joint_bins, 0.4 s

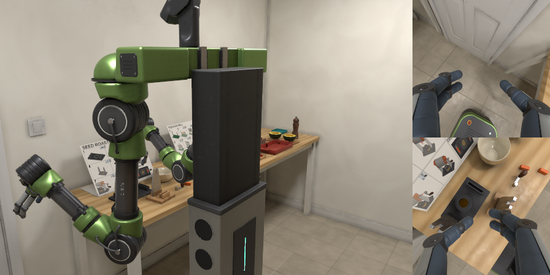R joints 7 25 98 13 -86 130, 669 -306 1014, 15 -32 -94, -78 -62 8, 27, tips 0 -23 145, 12 22 147, -12 22 146. L joints 28 -4 137 49 -96 97, 492 322 1051, 56 13 -82, 39 -91 12, 66, tips 0 42 145, 12 -41 147, -12 -41 146. Torso joints 654. Base. Camera -647 771 1560, 61 -76 -24, -78 -62 0

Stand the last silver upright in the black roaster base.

131 124 134 77 129 197 55 128 128 128 128 128 128 128 128 128 128 128 128 128 128 128 134 128 128 128 128 128 128 128 128 128 128 128 128 128
